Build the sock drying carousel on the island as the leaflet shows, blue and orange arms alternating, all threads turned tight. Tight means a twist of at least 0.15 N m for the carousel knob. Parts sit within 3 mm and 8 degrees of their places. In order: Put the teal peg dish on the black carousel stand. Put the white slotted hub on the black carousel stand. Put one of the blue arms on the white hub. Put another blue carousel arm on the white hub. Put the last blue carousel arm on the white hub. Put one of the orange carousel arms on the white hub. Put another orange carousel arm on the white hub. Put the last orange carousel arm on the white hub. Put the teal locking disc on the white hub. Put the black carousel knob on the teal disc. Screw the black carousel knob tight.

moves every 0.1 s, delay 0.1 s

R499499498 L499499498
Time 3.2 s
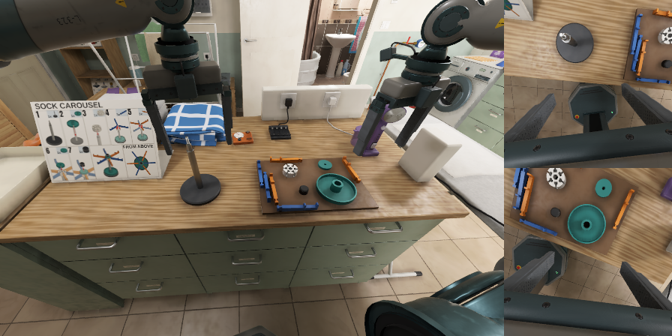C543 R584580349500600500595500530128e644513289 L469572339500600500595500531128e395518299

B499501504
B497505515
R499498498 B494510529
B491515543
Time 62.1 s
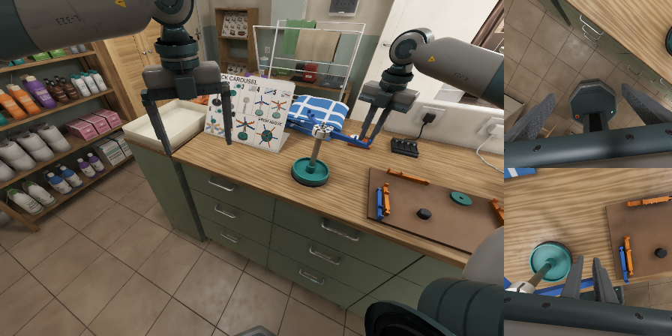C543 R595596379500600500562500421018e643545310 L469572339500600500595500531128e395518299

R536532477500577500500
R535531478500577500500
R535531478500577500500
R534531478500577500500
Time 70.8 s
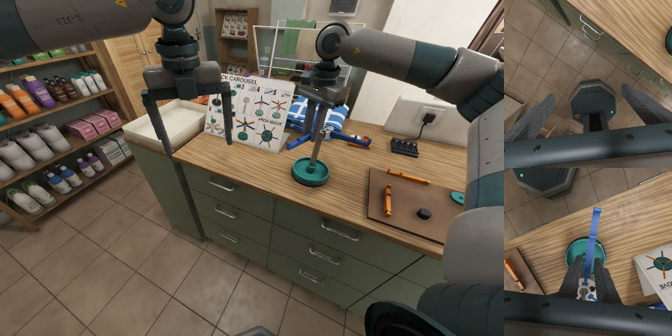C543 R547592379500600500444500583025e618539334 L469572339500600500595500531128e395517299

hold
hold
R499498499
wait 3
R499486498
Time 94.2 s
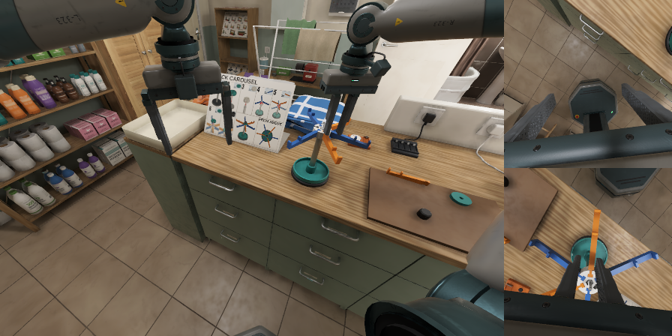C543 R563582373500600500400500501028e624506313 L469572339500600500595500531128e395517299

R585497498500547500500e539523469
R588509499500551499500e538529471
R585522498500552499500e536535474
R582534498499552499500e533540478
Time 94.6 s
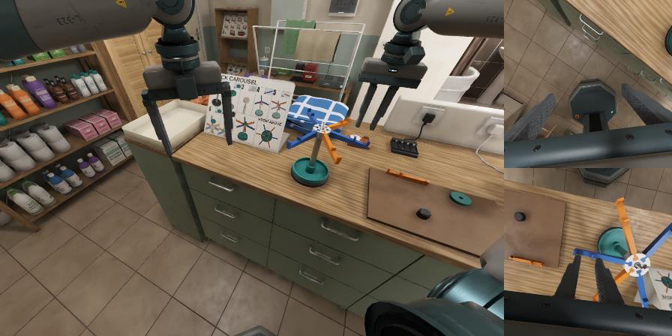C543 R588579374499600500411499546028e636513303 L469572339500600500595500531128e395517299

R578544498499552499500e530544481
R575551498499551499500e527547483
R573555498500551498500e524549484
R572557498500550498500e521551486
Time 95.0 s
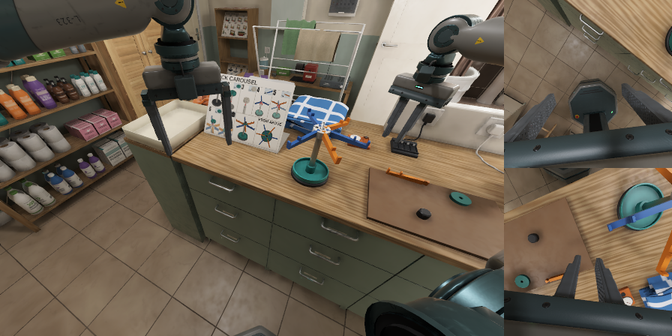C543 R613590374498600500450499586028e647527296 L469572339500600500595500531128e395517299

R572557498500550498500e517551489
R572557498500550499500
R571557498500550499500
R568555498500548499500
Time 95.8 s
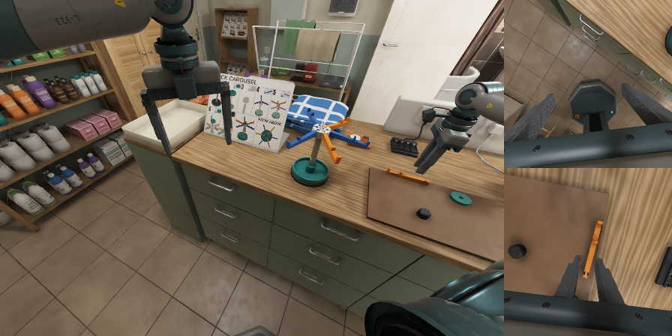C543 R653624375499600500544501590028e655555289 L468572339500600500595500531128e394517299

R504504497
hold
hold
hold
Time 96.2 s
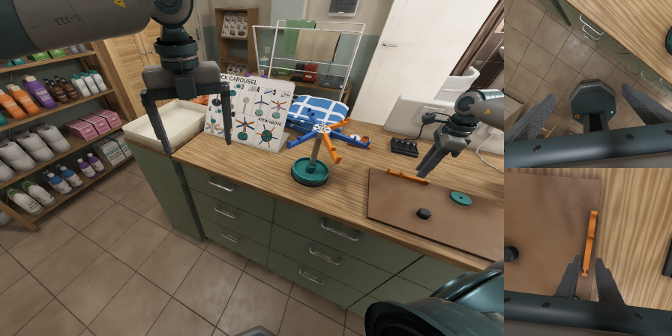C543 R656628375500600500550500586028e655554290 L468572339500600500595500531128e394517299

hold
hold
R499498495
R498498495
R498498495
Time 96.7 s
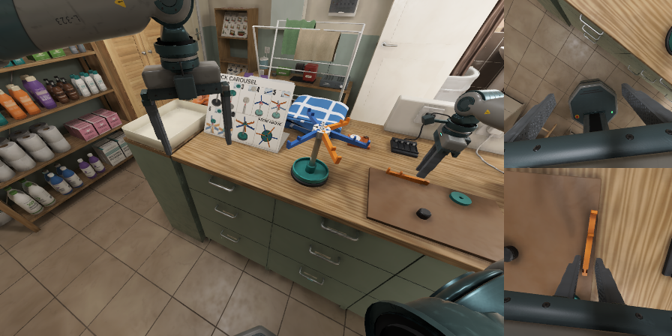C543 R656628375500600500550500586028e655555290 L468572339500600500595500531128e394517299

hold
hold
hold
hold
R500508496
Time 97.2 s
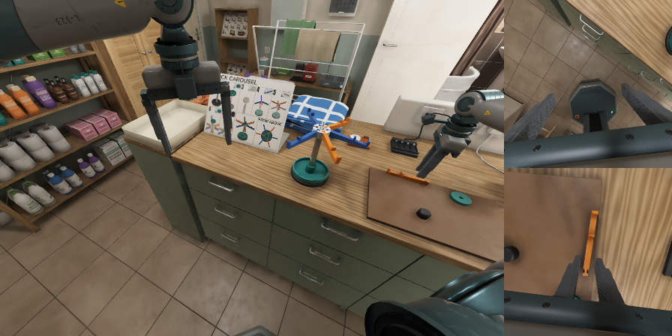C543 R656628375500600500550500586028e655557289 L468572339500600500595500531128e394517299

R500517495
R500524495
R499525496
R499518497
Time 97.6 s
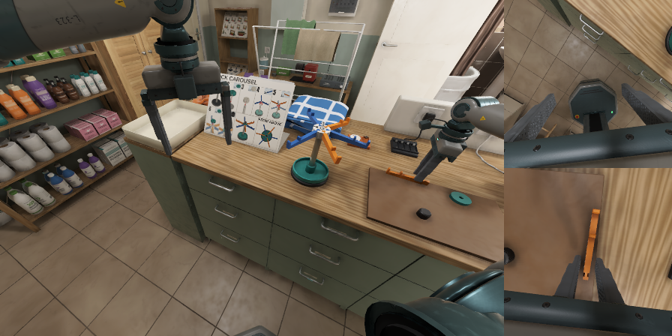C543 R656633374500600500550500586028e655557289 L468572339500600500595500531128e394517299

hold
hold
R500499497500500500472
hold
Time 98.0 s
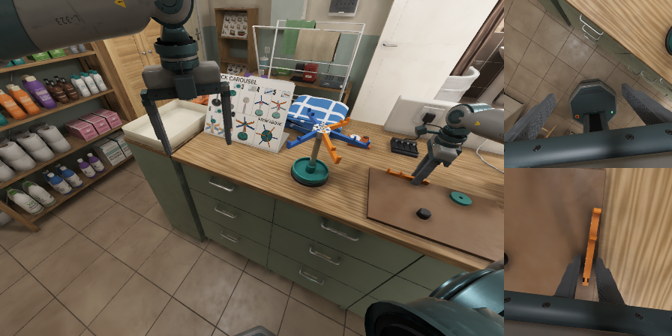C543 R656637375500600500550500586026e655555290 L468572339500600500595500531128e394517299

hold
hold
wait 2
R499484496
R502471496e504513495
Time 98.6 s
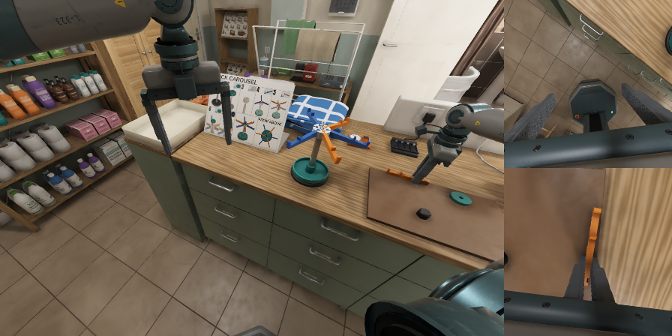C543 R656637375500600500550500586011e655554290 L468572339500600500595500531128e394517299

R520460494
R536456491500499500500
R526451492
R501446496
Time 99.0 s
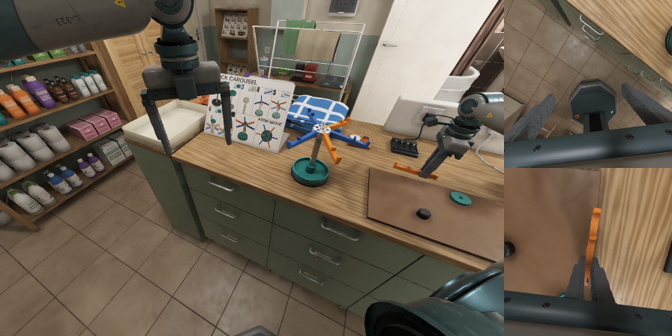C543 R661627374500600500550500587011e655560289 L468572339500600500595500531128e394517299

R469444502500498499500
R445445506
R431448508
R425450509
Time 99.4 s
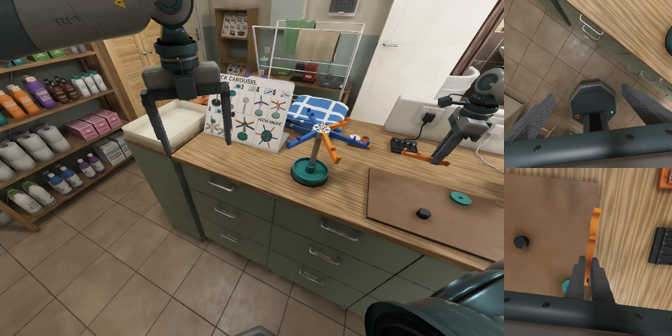C543 R656611375501600500549499587011e654551290 L468572339500600500595500531128e394517299

R423451510500499501500e478440521
R422451511e474443523
R421452511500498501500e470446525
R420453511
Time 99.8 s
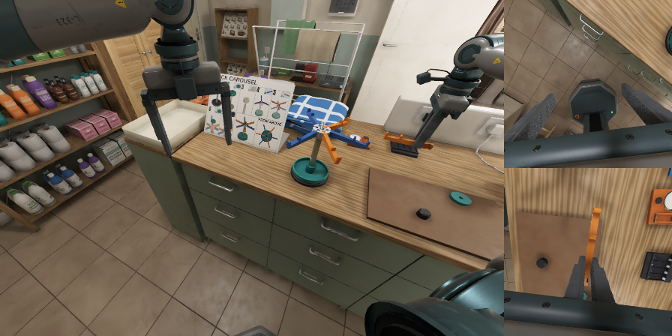C543 R634596378501600500548499588011e649532294 L468572339500600500595500531128e394517299

R418456511
R416462512500499502500
R413471513500499502500
R411481513e452464535
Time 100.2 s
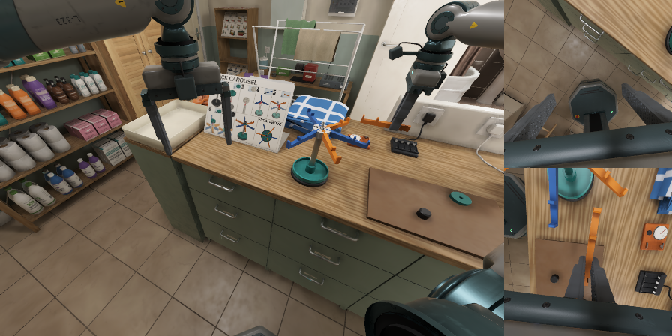C543 R609582382501600500547499588011e638516302 L469572339500600500595500531128e395517299

R409489514500498501500e449470537
R408495514e446475538
R407498514e443479538
R408500514501499501500e443486539
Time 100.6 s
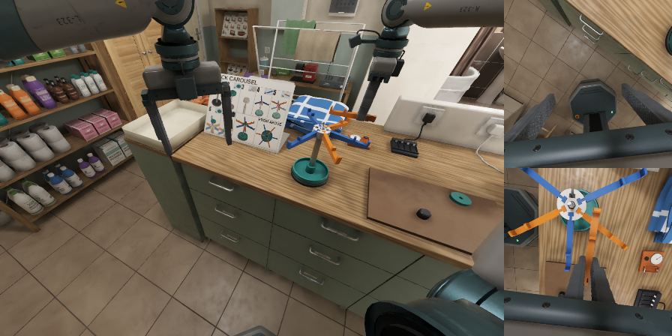C543 R582577386501600499545500589011e623504312 L469572339500600500595500531128e395517299

R410503513e443491538
R418509512501499502500
R439519508
R463525505
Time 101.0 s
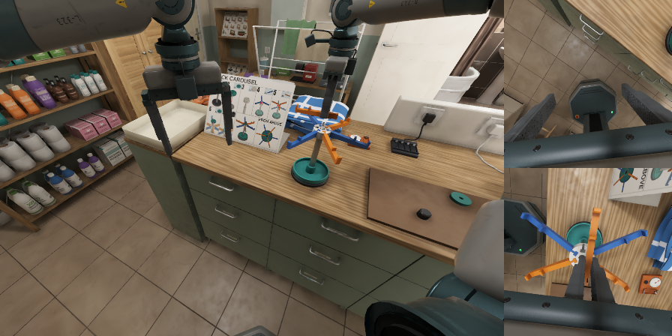C543 R555578391501600500544499590011e606500323 L469572339500600500595500531128e395517299

R482521502
R493513500
hold
R498501499500500500500
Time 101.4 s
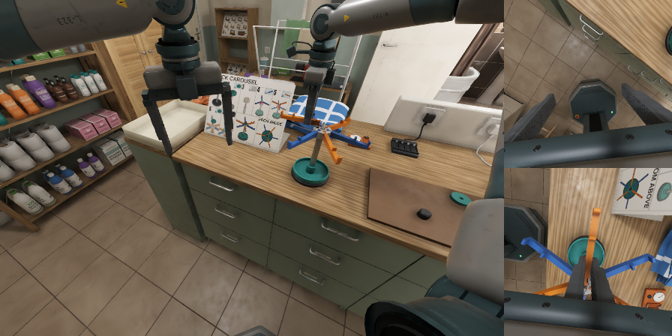C543 R546585392500600500544500590011e600501327 L469572339500600500595500531128e395517299

hold
hold
hold
R500501499
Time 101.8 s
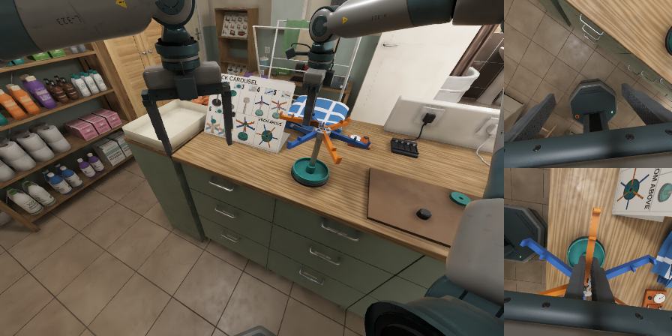C543 R546586392500600500544500590011e600501327 L469572339500600500595500531128e395517299

R500503499
R500505499
R500504499
hold
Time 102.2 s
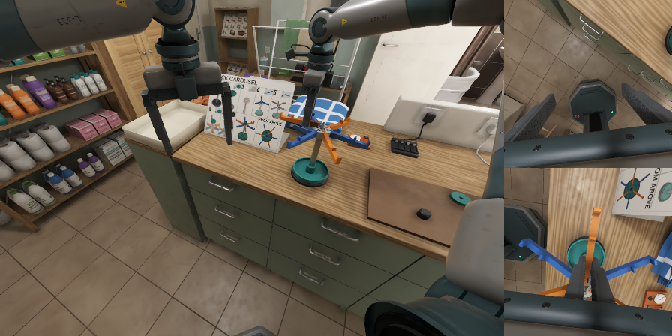C543 R546587392500600500544500590011e599501328 L469572339500600500595500531128e395517299

hold
hold
R499499498
hold
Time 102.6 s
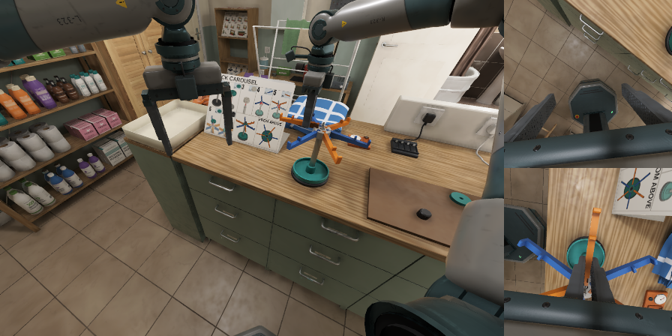C543 R546587392500600500544500590011e600502328 L469572339500600500595500531128e395517299

hold
hold
R499499499
R499499500
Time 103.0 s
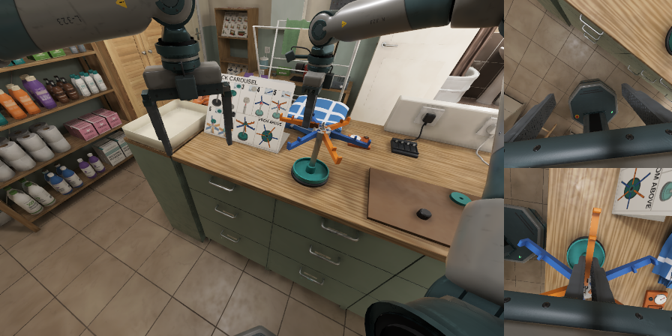C543 R546588392500600500544500590011e600502328 L469572339500600500595500531128e395517299

hold
hold
hold
R499502499
R499506498
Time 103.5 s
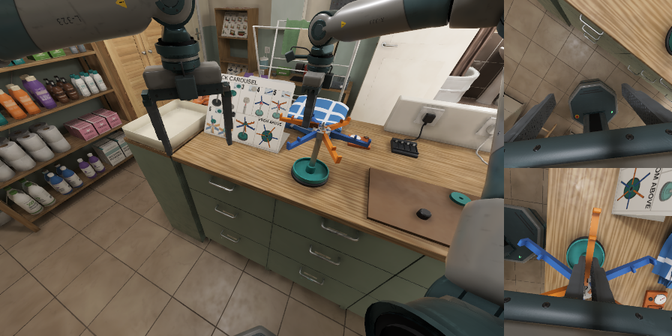C543 R546588393500600500544500590011e599502328 L469572339500600500595500531128e395517299

R500510498
R500511498
R500508498
hold
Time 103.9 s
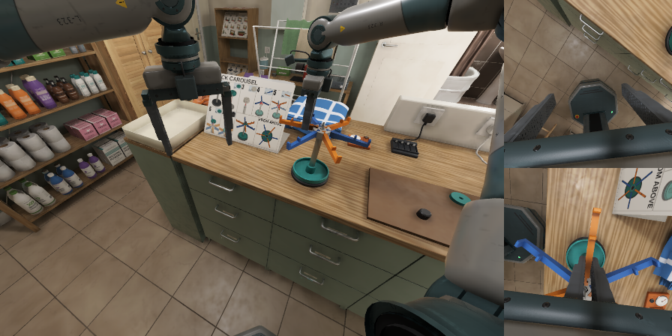C543 R546590393500600500544500590011e599503329 L469572339500600500595500531128e395517299

hold
hold
R499499498500500500514
hold
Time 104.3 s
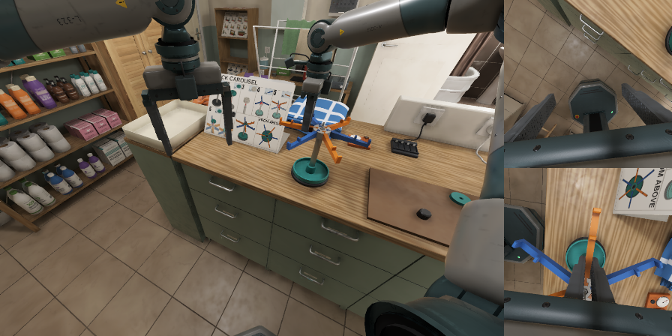C543 R546592392500600500544500590011e600503329 L469572339500600500595500531128e395517299

hold
R499499499
Re500505503
hold
hold
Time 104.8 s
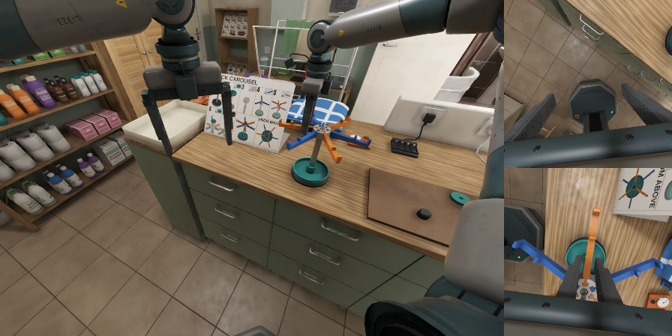C543 R546592392500600500544500590025e600503329 L469572339500600500595500531128e395517299

hold
hold
R499485498
R502472497500500500540
R516460493500499500540
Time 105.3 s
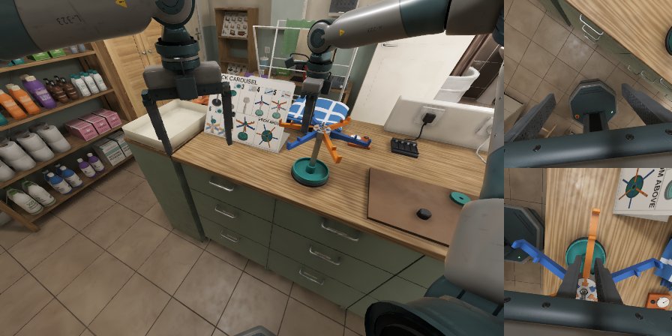C543 R546591392500600500544500590025e600503329 L469572339500600500595500531128e395517299

R533457488500499500530e523492479
R555467481500499500500e541500472
R571481477500499500500e554510468
R581492474e560517464
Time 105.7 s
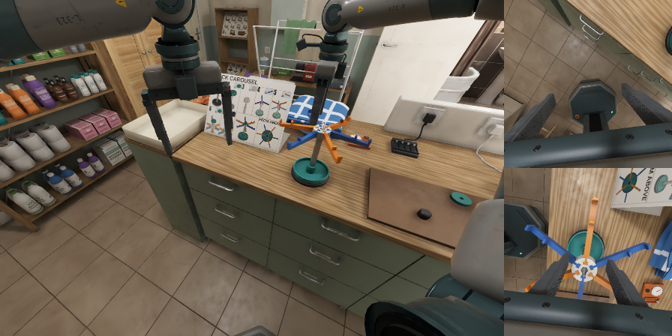C543 R554579390500600500543500590072e607500322 L469572339500600500595500531128e396517299

R584498473500498499500e560524463
R584503472
R584509472
R583517472499498499500
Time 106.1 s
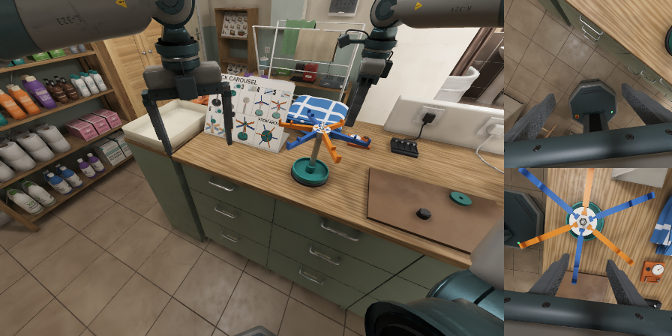C543 R580577383499600501542500591072e626507310 L469572339500600500595500531128e395517299

R581525473e550551465
R579533473499498499500e547560467
R578538474e543569469
R577541474e538579470
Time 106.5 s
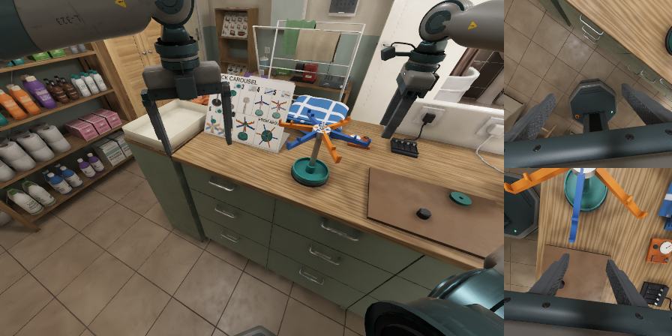C543 R606584375499600501540500592072e644522298 L469572339500600500595500531128e395517299

R576541475499498499500e531593474
R573542476e521606481
R572541476499498499500e510606486
R569541476e503588486
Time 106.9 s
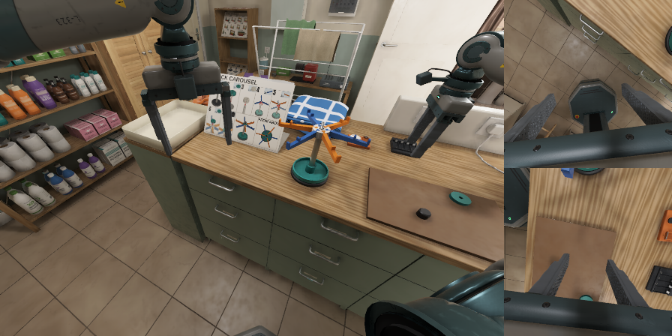C543 R630596368499600501538500592072e655551289 L468572339500600500595500531128e394517299

R567539476499499498500e501562483
R568538475e502542478
R571538474
R574539474499499498500
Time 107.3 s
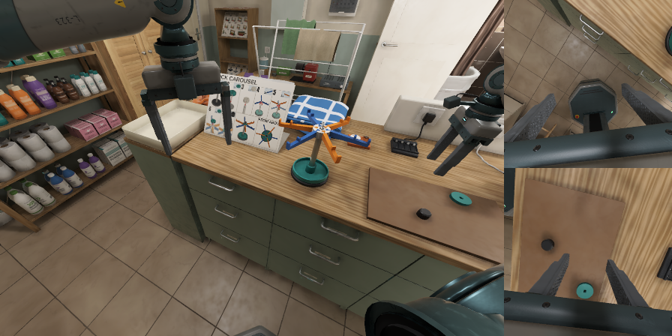C543 R651609362498600501537500593072e656576284 L468572339500600500595500531128e394517299

R576539474
R567537477
R551534481500499498500e503506486
R533525487e504498488
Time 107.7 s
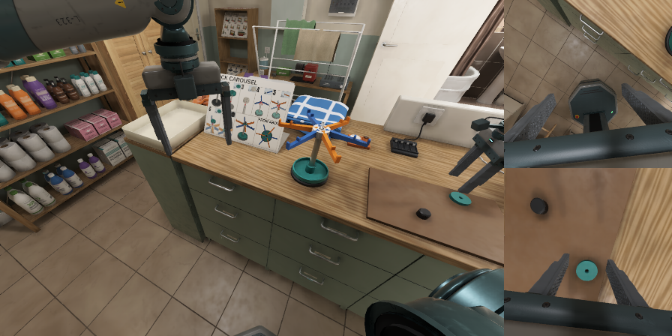C543 R673622355498600500536501593072e656585278 L468572339500600500595500531128e394518299

R518514492e503497494
R508505496e502496497
Re501497500
hold
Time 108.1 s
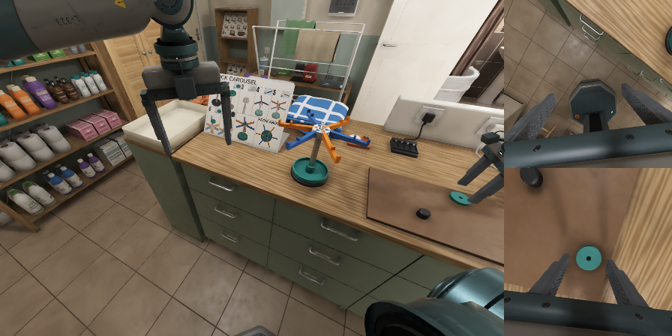C543 R681628353499600500535500594072e657585275 L468572339500600500595500531128e394518299

hold
hold
hold
R500508499e501497499
R500516499e502496497
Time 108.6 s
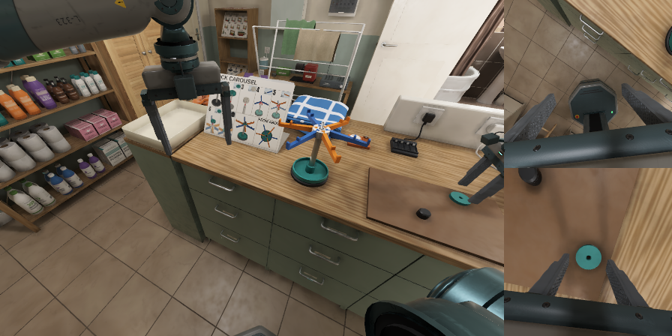C543 R682628352500600500535500594072e657585274 L468572339500600500595500531128e394517299

R500523499e502498496
R499523499
R499517499
hold
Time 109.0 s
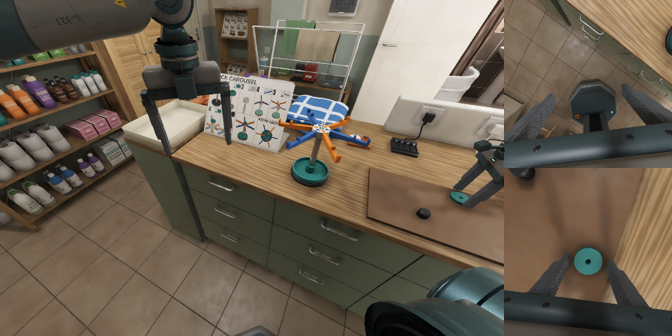C543 R682635353500600500535500594072e657584273 L468572339500600500595500531128e394517299

hold
R499500499500500500460
R499499499500500500460
R499499499500500500460
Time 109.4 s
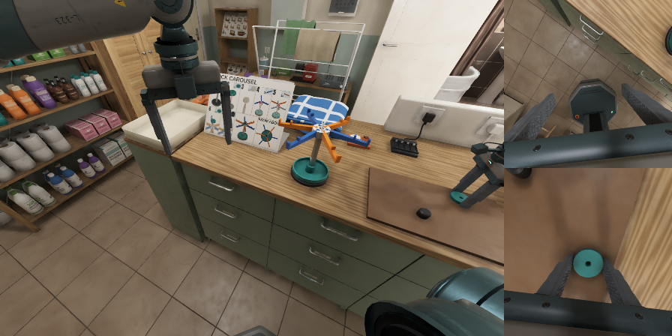C543 R682637353500600500535500594053e657585272 L468572339500600500595500531128e394517299

R499499498500500500490
R499499498500500500490
R499499498500500500490
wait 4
R500486499
R497472499
R483455504e503478506
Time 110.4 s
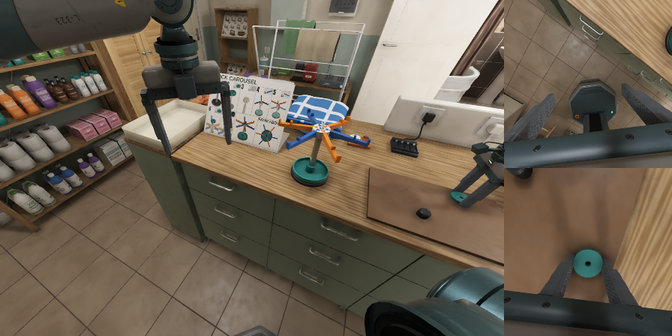C543 R682636353500600500535500593053e657585273 L468572339500600500595500531128e394517299

R465447508e503474509
R446447514e502472513
R434451517e500473518
R427454519e499469521
